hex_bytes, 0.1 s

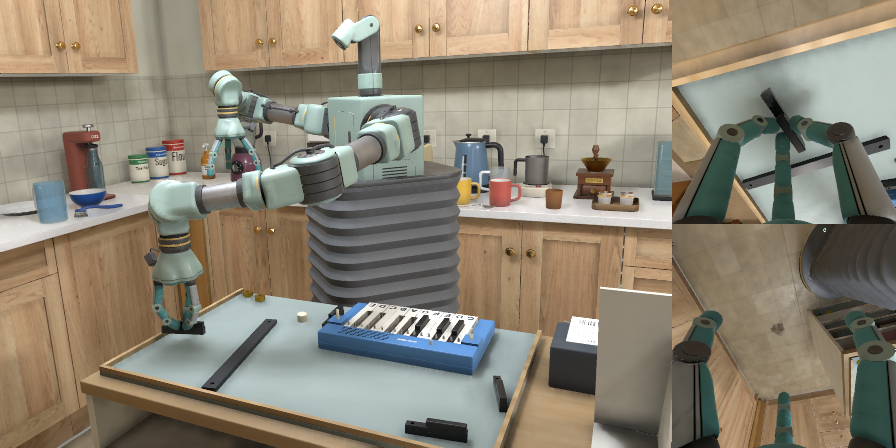R -319 228 1728, 0 100 0, 32 0 -95, 142, tips 0 -82 147, 71 41 147, -71 41 147. L -322 443 1075, 0 100 0, 17 0 98, 12, tips 0 16 146, 11 -8 145, -10 -8 145. Base. Camera 505, -1 23 97, 100 4 0

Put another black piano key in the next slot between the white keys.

8008008008008008000008008008008008008008008008006D88187957F380173BFFF800800800800800800800800800800800800
